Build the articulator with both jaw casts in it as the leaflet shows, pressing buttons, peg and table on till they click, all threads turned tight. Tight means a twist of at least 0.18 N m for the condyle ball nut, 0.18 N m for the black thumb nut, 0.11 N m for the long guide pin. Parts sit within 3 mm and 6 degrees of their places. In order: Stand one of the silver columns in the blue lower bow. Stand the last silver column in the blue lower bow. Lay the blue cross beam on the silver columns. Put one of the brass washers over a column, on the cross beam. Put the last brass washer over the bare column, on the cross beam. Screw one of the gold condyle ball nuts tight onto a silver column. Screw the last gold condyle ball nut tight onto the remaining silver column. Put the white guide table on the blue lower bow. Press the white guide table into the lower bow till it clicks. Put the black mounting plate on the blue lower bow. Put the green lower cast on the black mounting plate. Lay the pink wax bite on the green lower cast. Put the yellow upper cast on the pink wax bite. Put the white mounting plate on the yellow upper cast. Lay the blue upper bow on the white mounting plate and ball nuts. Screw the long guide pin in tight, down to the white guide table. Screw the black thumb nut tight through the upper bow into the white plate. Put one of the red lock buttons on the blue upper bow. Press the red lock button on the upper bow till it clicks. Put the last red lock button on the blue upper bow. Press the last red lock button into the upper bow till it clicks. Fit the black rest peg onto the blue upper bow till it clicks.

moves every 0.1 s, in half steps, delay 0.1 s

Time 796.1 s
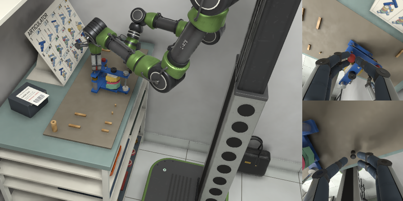C544 R497761588500600499545501589022t500480645i512519646m488519647e582694567 L459739551500600500481500598010t500514644i512485646m488487646e530689480

hold
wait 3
L495504495498500500500
L488510492496500501500
L488514492
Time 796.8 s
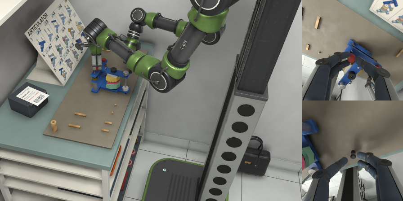C544 R497761588500600499545501589022t500480645i512519646m488519647e582694567 L459740551500600500481500598010t500514644i512485646m488487646e530689480

L492518493496500501500
L497518496
L500518498
hold
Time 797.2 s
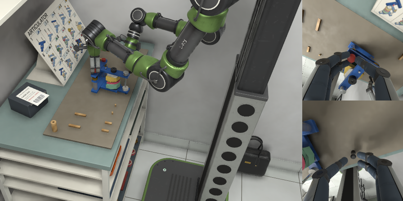C544 R497761588500600499545500589022t500480645i512519646m488519647e582694567 L457743550500600497481502598010t500514644i512485646m488487646e529689481

hold
hold
hold
Lt500497499i500504499m500503499
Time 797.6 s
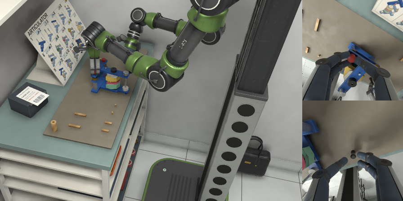C544 R497761588500600500545500589022t500480645i512519646m488519647e582694567 L457744550500600497481503598010t500514644i512485646m488487646e529689481

Lt500499500i500501500m500501500
Lt500501500i500498500m500498500
Lt500503500i500497500m500497500
Lt500504500i500496500m500496500
hold
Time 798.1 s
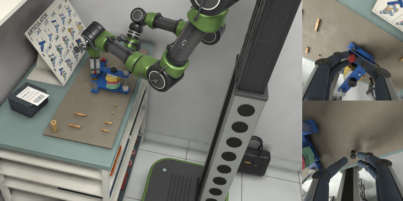C544 R497761588500600499545500589022t500480645i512519646m488519647e582694567 L457744550500600497481503598014t500516645i512483646m488485646e529689481

Lm500497500
Lt500502500m500498500
L502492498
L502478498502500500500
L502466491m500499500
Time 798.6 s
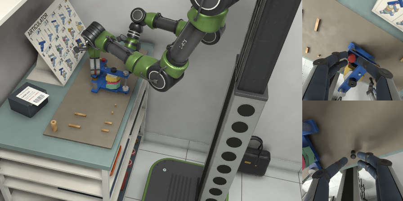C544 R497761588500600500545500589022t500480645i512519646m488519647e582694567 L457744550500600497481503598021t500519645i512480647m488481646e529689481

L506464478504500499500t500501500
L508474468
L509492463504500499500t500501501
L508506468
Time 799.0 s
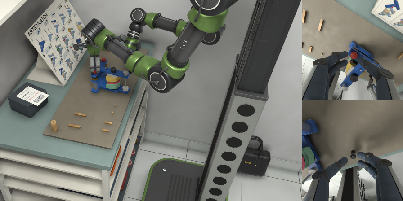C544 R497761588500600499545501589022t500480645i512519646m488519647e582694567 L458739548500600499481501598022t500520645i512480647m488481646e530689479

L504516481
L504522489
L503524493
L503526493
